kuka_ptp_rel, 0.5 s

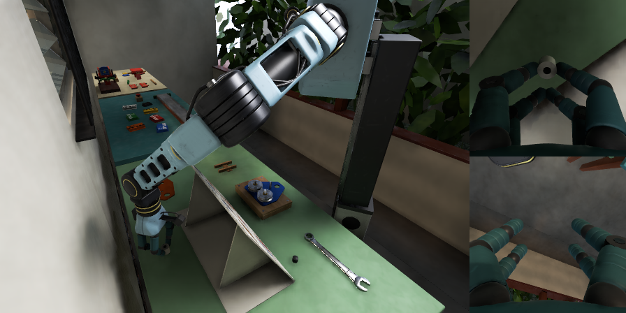R joints 90 118 -83 136 -85 95 -153, 264 -428 383, 0 0 -100, 99 -17 0, 56, tips 19 -36 130, 19 36 131, -19 36 131, -19 -36 131. L joints 42 71 -82 77 -98 50 107, 386 486 71, 0 1 -100, -16 99 1, 16, tips 19 15 131, 19 -17 131, -19 -8 129, -19 4 129. Torso joints 934. Base. Camera 1 823 620, 35 -79 -50, -92 -39 -2

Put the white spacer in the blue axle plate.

R: PTP_REL {A1 -0.02, A2 -0.15, A3 0.00, A4 -0.08, A5 -0.01, A6 0.01, A7 0.07}
R: GRIP(56.7)
L: PTP_REL {A1 8.84, A2 12.81, A3 7.93, A4 17.25, A5 2.00, A6 17.38, A7 -18.13}
L: GRIP(1.3)
